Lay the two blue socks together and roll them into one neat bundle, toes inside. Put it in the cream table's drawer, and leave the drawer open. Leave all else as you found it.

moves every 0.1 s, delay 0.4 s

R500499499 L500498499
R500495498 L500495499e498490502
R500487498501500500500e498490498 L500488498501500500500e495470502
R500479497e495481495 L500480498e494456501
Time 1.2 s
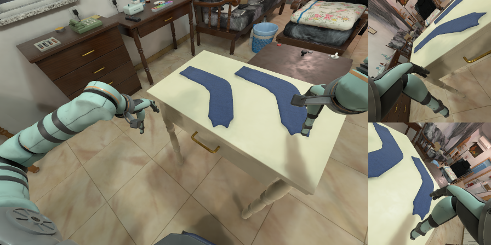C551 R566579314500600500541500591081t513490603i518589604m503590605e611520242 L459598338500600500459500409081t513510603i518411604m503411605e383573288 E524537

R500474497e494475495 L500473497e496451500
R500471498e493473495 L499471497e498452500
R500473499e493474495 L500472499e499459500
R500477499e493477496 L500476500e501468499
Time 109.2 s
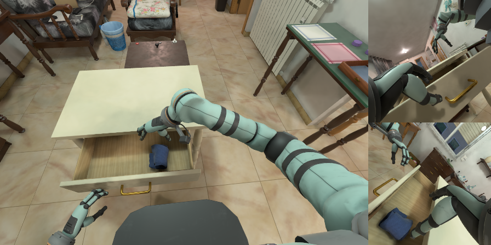C556 R477620317493600500400493505081t513491604i518587605m504588605e570597297 L435643270543571556494564424040t512487605i518434605m504435605e394583176 E494549

hold
hold
hold
hold
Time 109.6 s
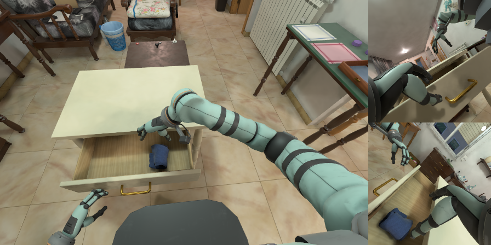C556 R477620317493600500400493505081t513491604i518587605m504588605e570597297 L435643270543571556494564424040t512487605i518434605m504435605e394582176 E494549

hold
hold
hold
hold
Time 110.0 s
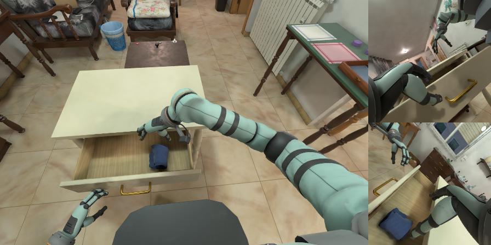C556 R477620317493600500400493505081t513491604i518587605m504588605e570597297 L435643270543571556494564424040t512487605i518434605m504435605e394583176 E494549

done
